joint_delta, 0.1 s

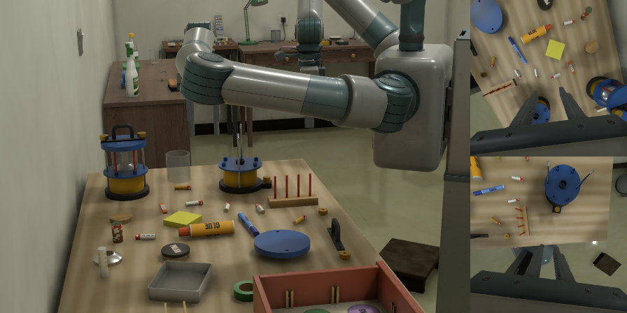R joints 132 16 -105 135 -59 63 88, 335 -28 207, 0 -1 -100, 30 -95 1, 25. L joints 105 39 -88 106 105 -97 -4, 567 187 216, 0 -1 -100, 95 30 -1, 55. Torso joints 616. Base. Camera -195 1784 688, 37 -88 -30, -92 -38 -3

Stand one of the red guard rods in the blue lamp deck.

R488379504468471439584500 L498583497478482478395502
